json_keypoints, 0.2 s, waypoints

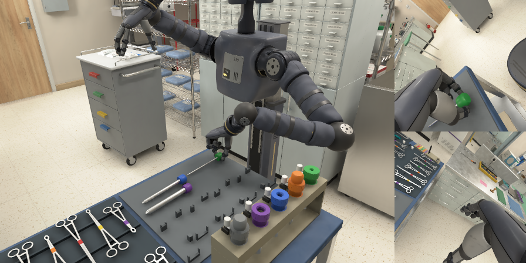R 540 6 393, 0 0 -100, 100 0 0, 96, tips 15 -12 123, 21 106 124, 4 106 125, -13 107 122, -28 104 102. L 370 228 26, 13 1 -99, -11 99 0, 12, tips 15 -27 124, 16 -64 125, 6 -44 68, -10 -40 61, -21 -40 55. Base. Camera 924 926 590, -49 -74 -46, -83 56 -3
{"right": {"points": [540.4, 5.9, 513.4, 482.3, 5.8, 393.5, 598.3, 5.8, 393.4], "thumb": [14.9, -12.0, 123.1], "index": [21.1, 105.6, 124.2], "middle": [3.9, 106.3, 125.3], "ring": [-12.5, 106.7, 121.6], "little": [-28.1, 104.4, 102.2]}, "left": {"points": [354.5, 226.4, 145.0, 368.1, 243.7, 26.0, 371.7, 212.1, 26.0], "thumb": [15.0, -27.0, 124.2], "index": [15.7, -64.1, 125.2], "middle": [6.4, -43.5, 68.1], "ring": [-10.0, -40.1, 60.6], "little": [-21.2, -39.8, 54.9]}, "base": [0.0, 0.0, 0.000]}

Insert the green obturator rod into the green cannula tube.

{"right": {"points": [540.4, 6.0, 513.4, 482.3, 6.0, 393.5, 598.3, 6.0, 393.4]}, "left": {"points": [354.6, 226.4, 145.8, 368.8, 237.8, 26.8, 371.1, 218.0, 26.8], "thumb": [16.1, -42.4, 120.5], "index": [17.1, -50.7, 121.0], "middle": [6.4, -43.5, 65.5], "ring": [-10.0, -41.1, 58.1], "little": [-20.9, -39.7, 53.3]}}
